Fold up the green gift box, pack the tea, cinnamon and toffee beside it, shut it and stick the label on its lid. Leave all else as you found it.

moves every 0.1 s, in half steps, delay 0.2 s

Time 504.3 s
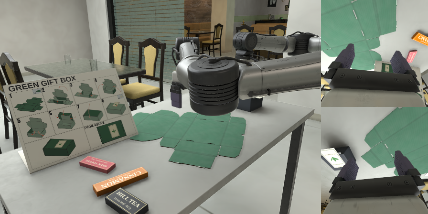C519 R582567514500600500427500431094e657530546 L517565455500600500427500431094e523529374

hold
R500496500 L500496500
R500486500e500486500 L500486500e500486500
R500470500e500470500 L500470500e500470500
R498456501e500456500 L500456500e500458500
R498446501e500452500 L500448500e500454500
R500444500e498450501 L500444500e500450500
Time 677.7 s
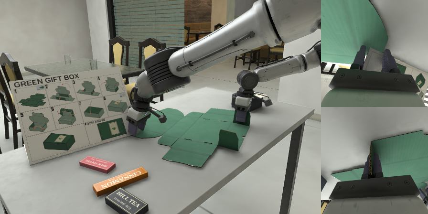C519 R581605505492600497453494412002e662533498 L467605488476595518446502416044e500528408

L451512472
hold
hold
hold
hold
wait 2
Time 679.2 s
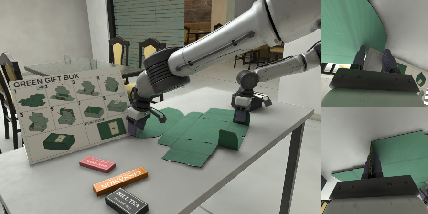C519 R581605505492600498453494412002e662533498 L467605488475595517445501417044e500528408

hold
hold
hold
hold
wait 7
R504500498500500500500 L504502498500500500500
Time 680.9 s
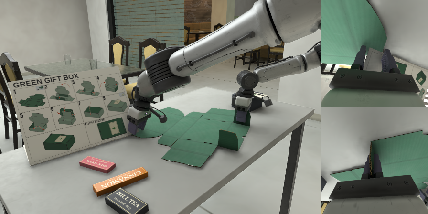C519 R581605505492600497453494412002e662533497 L467605488473595516445499417042e500528409

hold
hold
L498502499500500500503
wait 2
L500500497
L500500497500500500503
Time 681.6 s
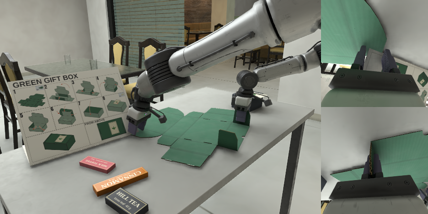C519 R581605505492600497453494412002e662533497 L467605489474595517444500417042e500528409

L500500500
hold
hold
hold
hold
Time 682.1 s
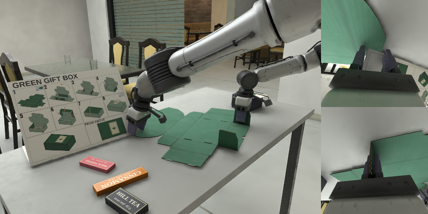C519 R581605505493600497453494412002e662533497 L467605488474595517444500417046e500528408

hold
hold
hold
hold
hold
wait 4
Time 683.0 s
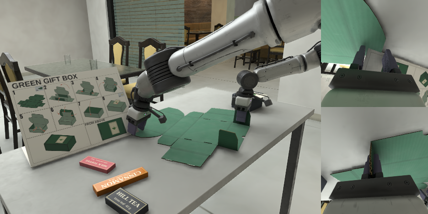C519 R581605505492600497453494412002e662533497 L467605488474595518444500417046e500528408

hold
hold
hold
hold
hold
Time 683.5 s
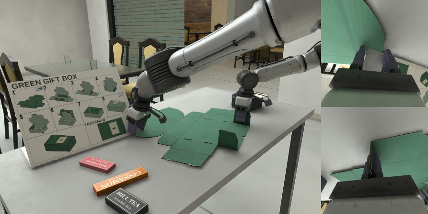C519 R581605505493600497453494412002e662533497 L467605488474595517444500417046e500528408

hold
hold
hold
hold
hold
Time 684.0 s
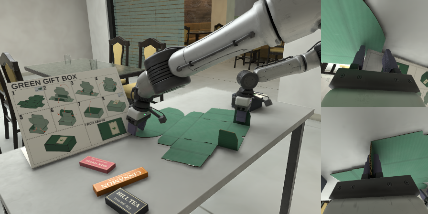C519 R581605505493600497453494412002e662533497 L467605488474595517444500417046e500528408

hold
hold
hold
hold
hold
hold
